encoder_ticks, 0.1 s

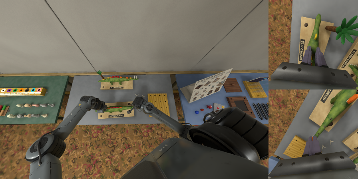R joints -16 6 -21 110 -4 -93 100, 306 -134 174, 0 0 -100, 97 26 0, 3. L joints 60 18 -100 63 -60 -17 14, 479 128 131, 0 0 -100, 87 -49 0, 17. Torso joints 708. Base. Camera 206 -31 996, 30 -20 -93, -56 -83 0
1860,2119,1812,3299,2003,994,3191,3,2731,2249,907,2766,1368,1857,2206,17,708,0,0,2048

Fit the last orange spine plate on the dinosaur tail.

1893,2114,1781,3289,2056,977,3276,0,2732,2249,907,2766,1368,1857,2206,17,708,0,0,2048
